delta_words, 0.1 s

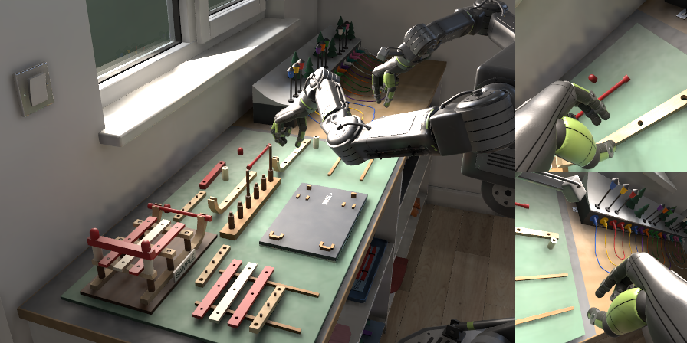R 341 577 1540, -1 100 0, -47 -1 89, 7, tips 15 31 124, 15 62 125, 6 44 74, -10 40 66, -22 39 60. L 81 691 1525, 0 100 -1, 91 -1 -42, 28, tips 15 -25 124, 24 -68 125, 6 -69 125, -10 -40 66, -21 -39 60. Base. Camera 763, -1 46 89, 100 2 0

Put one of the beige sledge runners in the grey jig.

R left 4 down 1 tipaway 0 open 1t500500500i500501500m500500500r500500500l501500500 L left 4 down 2 tipaway 0 close 1t500500500i501500500m500500500l500500500 B500500500
